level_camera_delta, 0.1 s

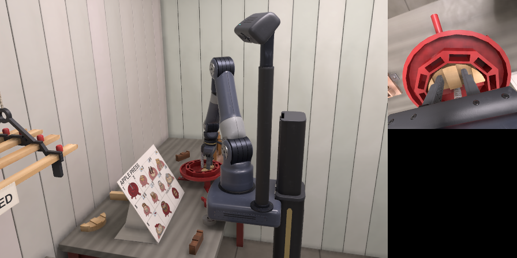R 57 722 1605, -7 100 2, -27 0 -96, 39. Base. Camera 817, -1 31 95, 100 3 0

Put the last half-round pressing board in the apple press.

R500499500500500500501 B500500500
